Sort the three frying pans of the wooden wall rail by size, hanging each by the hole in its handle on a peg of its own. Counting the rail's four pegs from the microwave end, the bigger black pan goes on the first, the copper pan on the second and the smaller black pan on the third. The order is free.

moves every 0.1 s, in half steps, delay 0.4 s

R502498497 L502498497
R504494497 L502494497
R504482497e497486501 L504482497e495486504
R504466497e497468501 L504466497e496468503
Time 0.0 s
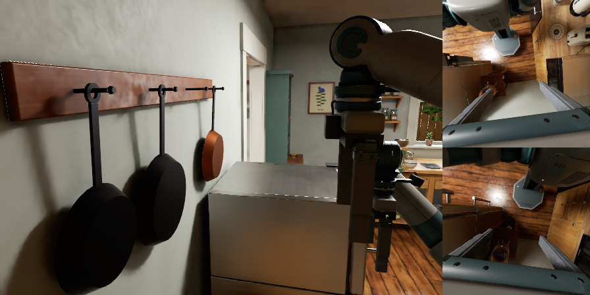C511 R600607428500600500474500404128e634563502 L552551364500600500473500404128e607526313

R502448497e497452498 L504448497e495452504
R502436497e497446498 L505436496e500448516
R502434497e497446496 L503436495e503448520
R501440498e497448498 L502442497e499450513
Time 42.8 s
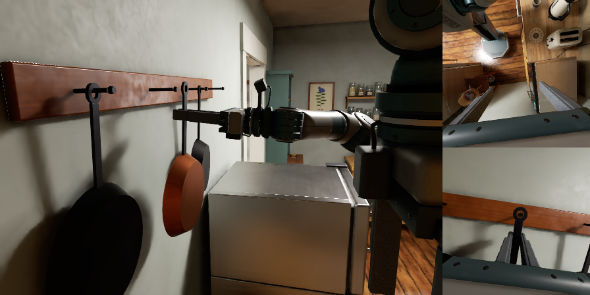C511 R474513437404491528528500596020e606532470 L538552306500600500473500404128e592525254

hold
R508492502
R510492506
R510492506
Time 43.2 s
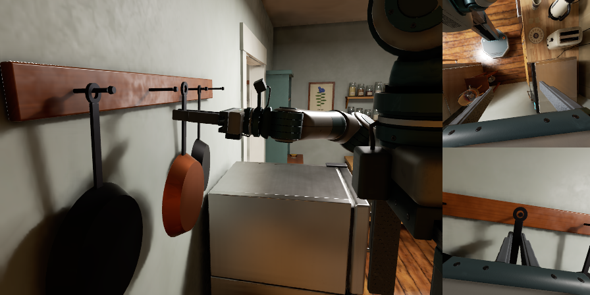C511 R474513438404492528528500596020e606532470 L538552306500600500473500404128e592525254

hold
hold
hold
hold
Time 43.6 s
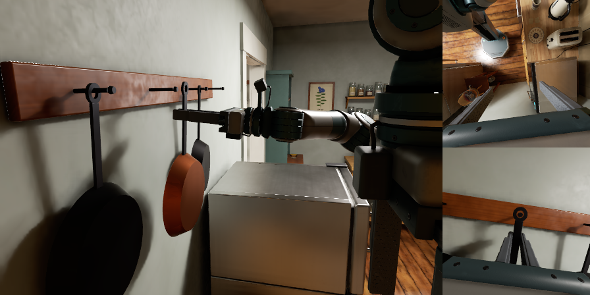C511 R474513438404492528528500596020e606532470 L538552306500600500473500404128e592525254

R498494503
R491496508
R485496510
R483496509
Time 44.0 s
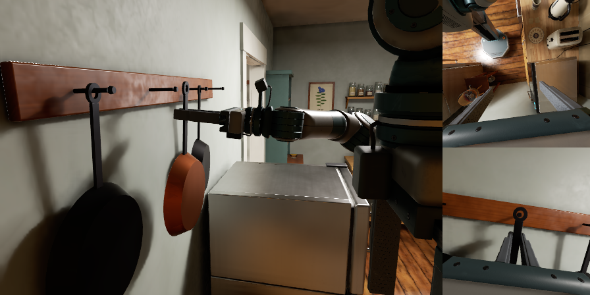C511 R474512438404491528528500596020e606532471 L538552306500600500473500404128e592525254

R482496508
R481494510
R476494510
R473492512
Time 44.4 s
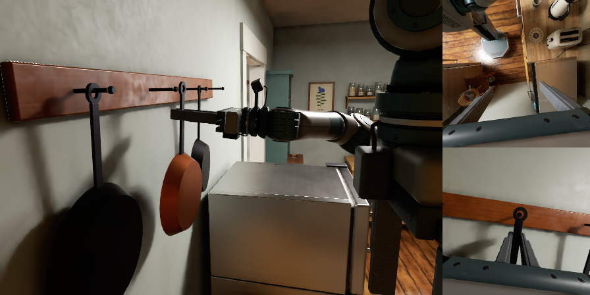C511 R472513439404491528528500596020e605532470 L538552306500600500473500404128e592525254

R467496514
R467498514
R475502511e478514478
R486504508e484510484
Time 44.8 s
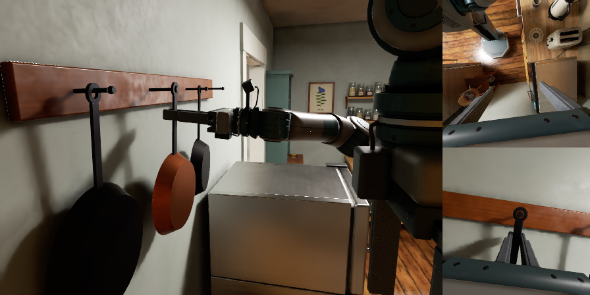C511 R467513440404491528528500596020e602534468 L538552306500600500473500404128e592525254

R497502505
R505498503
hold
hold
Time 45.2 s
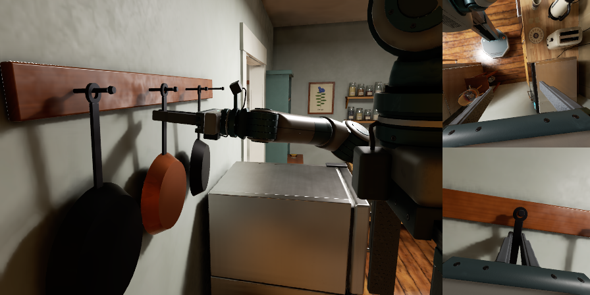C511 R460514442404491528528500596020e598537465 L537552306500600500473500404128e592525254

hold
R505500503499500502530
hold
hold
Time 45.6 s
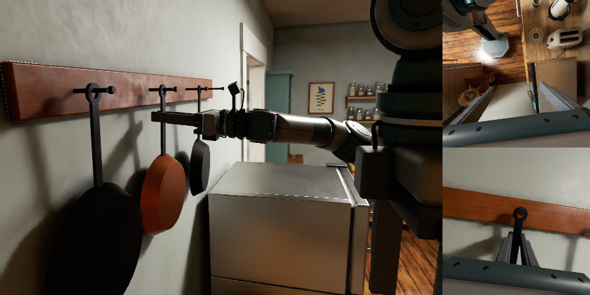C511 R460514442404492528528500596020e598537465 L538552306500600500473500404128e592525254

hold
R506500501
R517500498
R534500492
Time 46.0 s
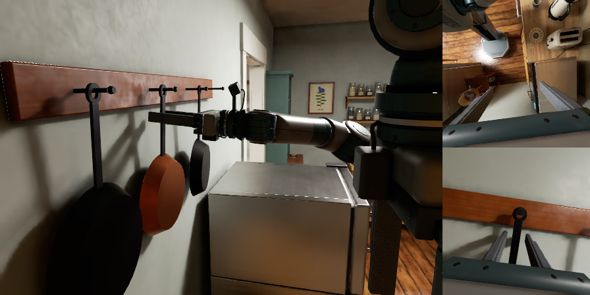C511 R460514443404491528528500596050e598537465 L538552306500600500473500404128e592525254

R558498487
R577500481e534478529
R591506478e541476533
R599512475e543476534
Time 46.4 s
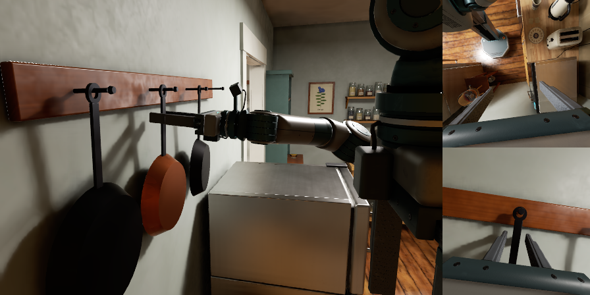C511 R460514442404491528528500596050e598537465 L538552306500600500473500404128e592525254

R598520473e540482532
R593520474e535484527
R573518481
R554512487
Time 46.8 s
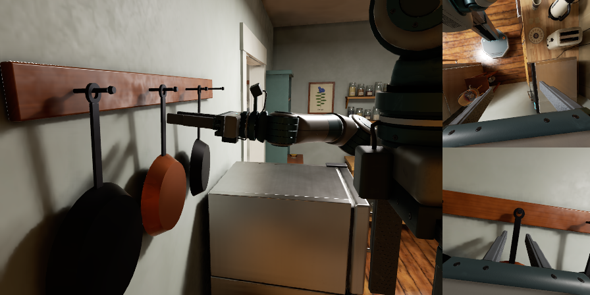C511 R474515438404491528528500596050e604533471 L538552306500600500473500404128e592525254

R531506494
hold
hold
hold
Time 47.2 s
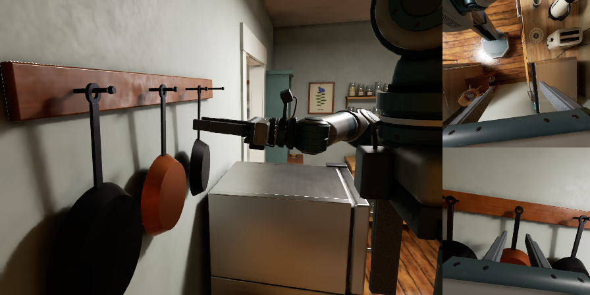C511 R488519434404491528528500596050e612530476 L538552306500600500473500404128e592525254

hold
hold
hold
R503498502
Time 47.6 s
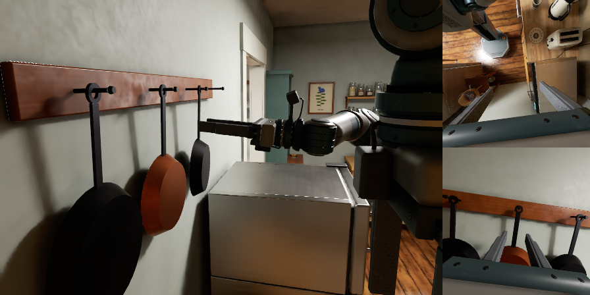C511 R491519433404491528528500596050e613530477 L538552306500600500473500404128e592525254

hold
hold
hold
hold
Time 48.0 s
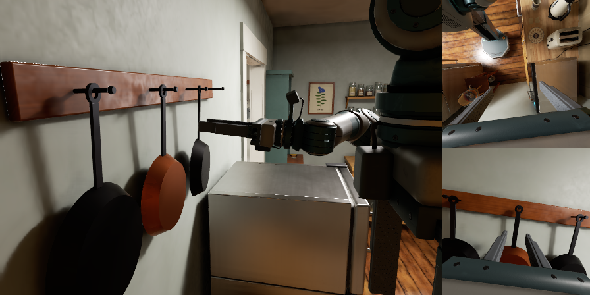C511 R491519433404491528528500596050e613530477 L538552306500600500473500404128e592525254

hold
hold
hold
hold
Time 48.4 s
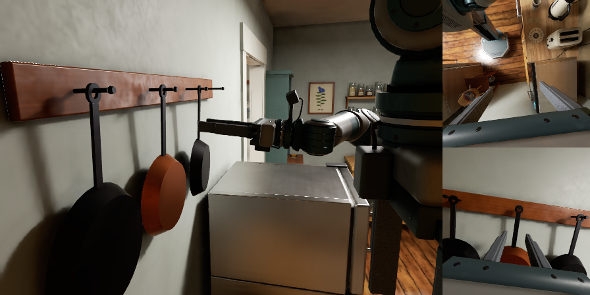C511 R490519433404491528528500596050e613530477 L538552306500600500473500404128e592525254

hold
hold
hold
hold
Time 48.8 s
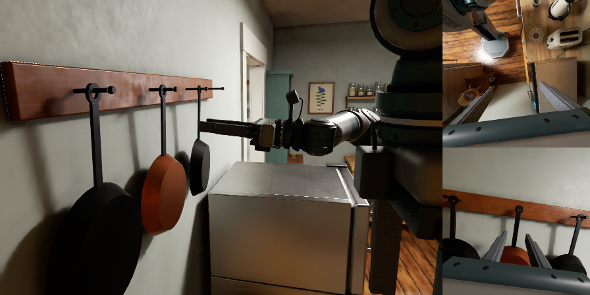C511 R490519433404491528528500596050e613530477 L538552306500600500473500404128e592525254

hold
hold
hold
hold
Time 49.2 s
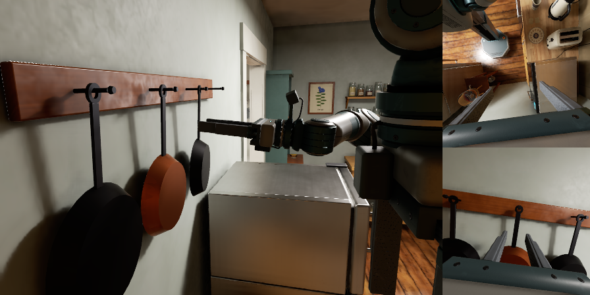C511 R490519433404491528528500596050e613530477 L538552306500600500473500404128e592525254

hold
hold
hold
hold
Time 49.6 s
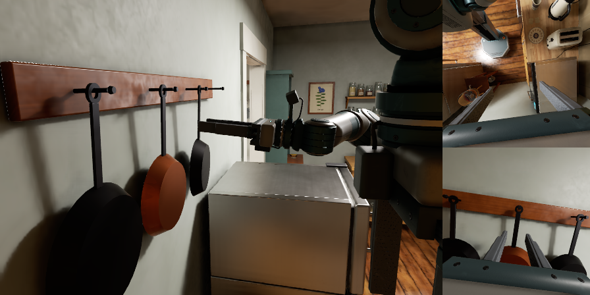C511 R490519433404491528528500596050e613530477 L538552306500600500473500404128e592525254

done
